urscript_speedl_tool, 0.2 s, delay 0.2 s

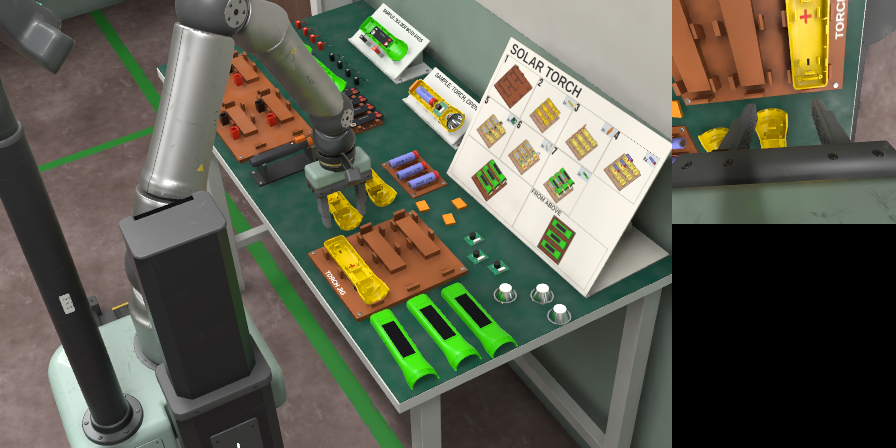R -84 1136 1320, 2 100 -3, -90 0 -43, 60. Camera 1206, -6 66 75, 100 9 0

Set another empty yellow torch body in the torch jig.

speedl(in_tool([-0.157, -0.042, -0.008, 0.00, 0.04, 0.04]), a=5)
rq_move(116)
